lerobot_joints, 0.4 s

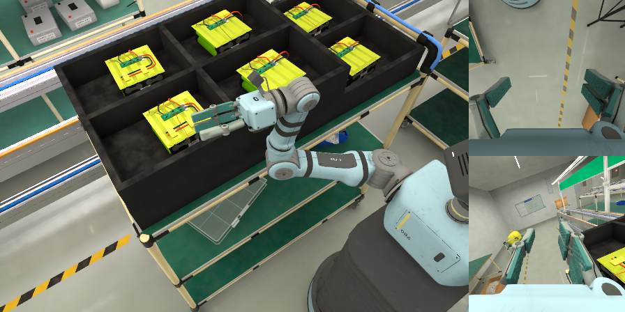R joints 98 31 98 21 -104 -160, 473 -402 1463, 98 -18 3, -16 -93 -33, 44. L joints 62 0 38 0 -100 0, 552 212 825, 0 0 -100, 0 100 0, 120. Torso joints 288. Camera 645 41 2032, -27 -50 -82, -84 54 -6
{"right_j1.pos": 98.5, "right_j2.pos": 31.1, "right_j3.pos": 97.6, "right_j4.pos": 21.2, "right_j5.pos": -103.9, "right_j6.pos": -159.7, "right_grip.pos": 37, "left_j1.pos": 62.0, "left_j2.pos": 0.0, "left_j3.pos": 37.6, "left_j4.pos": 0.0, "left_j5.pos": -99.6, "left_j6.pos": 0.0, "left_grip.pos": 100, "t1.pos": 287.7}

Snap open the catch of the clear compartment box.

{"right_j1.pos": 99.1, "right_j2.pos": 30.7, "right_j3.pos": 96.8, "right_j4.pos": 20.8, "right_j5.pos": -103.8, "right_j6.pos": -160.2, "right_grip.pos": 37, "left_j1.pos": 62.0, "left_j2.pos": 0.1, "left_j3.pos": 38.4, "left_j4.pos": 0.0, "left_j5.pos": -100.4, "left_j6.pos": -0.1, "left_grip.pos": 100, "t1.pos": 245.1}
